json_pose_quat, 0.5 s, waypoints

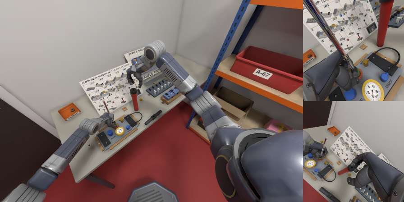R 605 -95 1099, 0 0 -100, 80 60 0, 39, tips 15 20 125, 24 74 125, 6 73 125, -10 40 66, -21 39 60. L 583 96 821, 1 -34 -94, -100 -4 0, 7, tips 19 -31 107, 19 -61 109, 7 -45 63, -10 -43 56, -22 -42 51. Base. Camera 110 -25 1499, 64 -21 -74, -31 -95 0
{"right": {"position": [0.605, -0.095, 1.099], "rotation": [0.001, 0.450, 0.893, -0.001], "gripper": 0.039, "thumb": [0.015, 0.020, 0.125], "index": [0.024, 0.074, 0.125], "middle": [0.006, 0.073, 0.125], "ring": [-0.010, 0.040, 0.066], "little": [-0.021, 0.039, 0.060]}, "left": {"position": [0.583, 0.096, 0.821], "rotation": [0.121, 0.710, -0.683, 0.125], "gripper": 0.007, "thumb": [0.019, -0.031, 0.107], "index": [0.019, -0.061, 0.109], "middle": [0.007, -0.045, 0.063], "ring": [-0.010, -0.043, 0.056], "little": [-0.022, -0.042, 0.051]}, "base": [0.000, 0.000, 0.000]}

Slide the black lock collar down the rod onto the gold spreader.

{"right": {"position": [0.605, -0.095, 1.098], "middle": [0.006, 0.073, 0.126]}, "left": {"gripper": 0.012, "thumb": [0.019, -0.026, 0.108], "index": [0.018, -0.065, 0.108], "middle": [0.007, -0.044, 0.063], "little": [-0.022, -0.041, 0.051]}}
